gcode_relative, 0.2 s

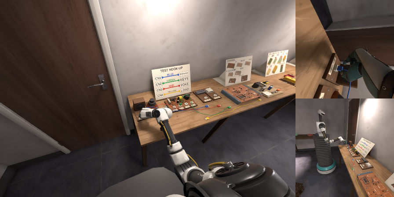R 548 -167 64, 72 -1 -70, 12 99 10, 10, tips 12 30 124, 15 66 125, 7 44 66, -10 41 58, -22 41 52. Base. Head -20 42. Camera 78 -32 694, 69 -25 -68, -34 -94 0

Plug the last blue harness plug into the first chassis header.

G91 G1 X-25.3 Y-23.8 Z19.0 A-0.4 B0.1 C-3.0 S10.9
M100 (index) -1.0 0.7 0.1
M100 (middle) 0.0 -1.1 3.1
M100 (ring) 0.1 -0.7 -1.0
M100 (little) 0.1 -1.1 0.4
